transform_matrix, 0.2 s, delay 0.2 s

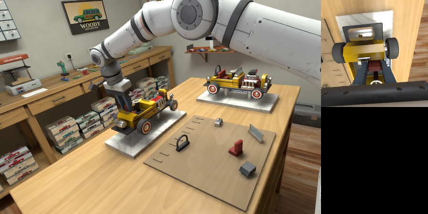R 784 -11 142, 0 -18 -98, 100 -1 0, 31. Camera 213 403 451, 62 -66 -43, -77 -62 -15
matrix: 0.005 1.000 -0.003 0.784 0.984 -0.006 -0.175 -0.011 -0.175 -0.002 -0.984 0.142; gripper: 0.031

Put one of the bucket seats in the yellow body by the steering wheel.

matrix: 0.005 1.000 -0.005 0.785 0.986 -0.006 -0.167 -0.011 -0.167 -0.004 -0.986 0.142; gripper: 0.046
